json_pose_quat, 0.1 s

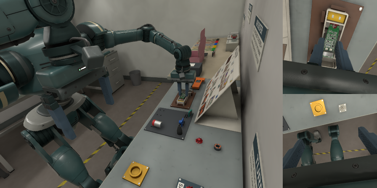R 385 -160 267, 0 0 -100, 0 -100 0, 110. L 446 342 42, 0 0 -100, -100 1 0, 23. Base. Camera 633 -327 445, -49 73 -48, 87 47 -16
{"right": {"position": [0.385, -0.160, 0.267], "rotation": [0.000, -1.000, 0.000, 0.000], "gripper": 0.110}, "left": {"position": [0.446, 0.342, 0.042], "rotation": [0.002, 0.704, -0.710, 0.001], "gripper": 0.023}, "base": [0.000, 0.000, 0.000]}

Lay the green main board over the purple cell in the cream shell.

{"left": {"position": [0.445, 0.342, 0.042], "gripper": 0.021}}
